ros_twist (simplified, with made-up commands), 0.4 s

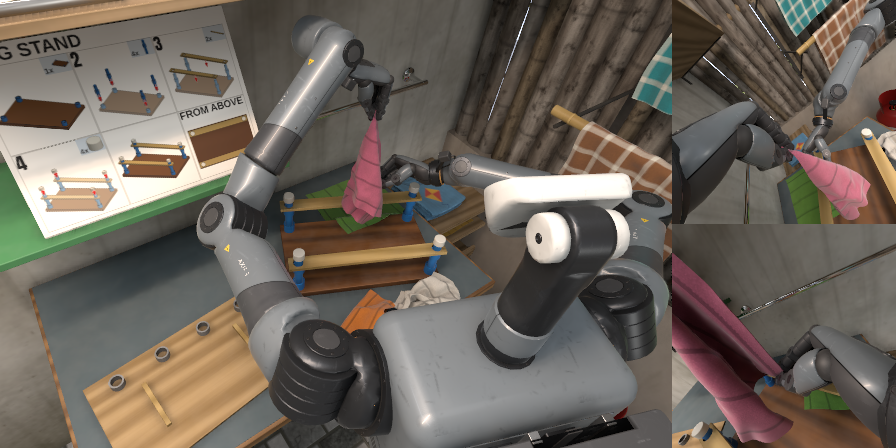R 634 -52 1021, -15 87 -47, 98 17 0, 0, tips 16 41 123, 24 50 125, 6 49 126, -13 47 121. L 618 -14 1234, 6 -17 -98, -30 94 -18, 0, tips 15 -41 124, 24 -52 125, 6 -46 124, -13 -47 121. Base. Camera -156 283 1730, 67 -20 -71, -23 -97 7

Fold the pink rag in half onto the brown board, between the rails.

right_twist: {linear: {x: -0.003, y: -0.008, z: 0.006}, angular: {x: -0.07, y: -0.03, z: 0.00}}
right_gripper: {position: 0.000}
right_thumb: {thumb_x: 0.000, thumb_y: 0.000, thumb_z: 0.000}
right_index: {index_x: 0.000, index_y: 0.000, index_z: 0.000}
right_middle: {middle_x: 0.000, middle_y: 0.000, middle_z: 0.000}
right_ring: {ring_x: 0.000, ring_y: 0.000, ring_z: 0.000}
left_twist: {linear: {x: 0.000, y: 0.008, z: -0.006}, angular: {x: 0.00, y: 0.00, z: 0.02}}
left_gripper: {position: 0.000}
left_thumb: {thumb_x: 0.000, thumb_y: 0.000, thumb_z: 0.000}
left_index: {index_x: 0.000, index_y: 0.000, index_z: 0.000}
left_middle: {middle_x: 0.000, middle_y: 0.000, middle_z: 0.000}
left_ring: {ring_x: 0.000, ring_y: 0.000, ring_z: 0.000}
cmd_vel: {linear: {x: 0.000, y: 0.000}, angular: {z: 0.000}}
